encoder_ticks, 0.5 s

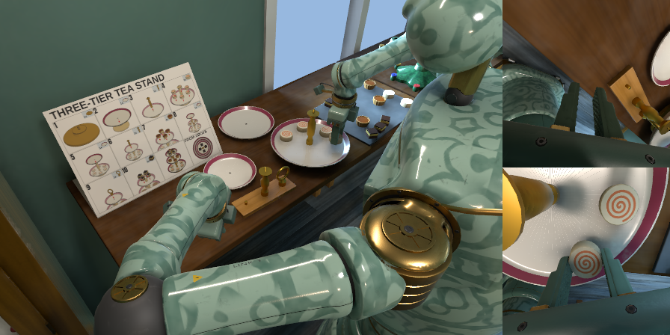R joints 103 77 -112 132 105 -91 79, 352 -329 79, -1 -1 -100, 6 -100 1, 36. L joints 100 52 -110 120 96 -57 105, 442 142 85, 14 -39 -91, 32 -85 42, 18. Torso joints 291. Base. Camera 87 555 752, 41 -62 -67, -84 -55 0
3215,2928,774,3544,3242,1014,2947,36,3184,2641,798,3418,3140,1402,3240,18,291,0,0,2048

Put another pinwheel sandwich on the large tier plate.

3177,2898,765,3536,3192,1058,3027,36,3184,2641,799,3418,3140,1402,3239,18,291,0,0,2048
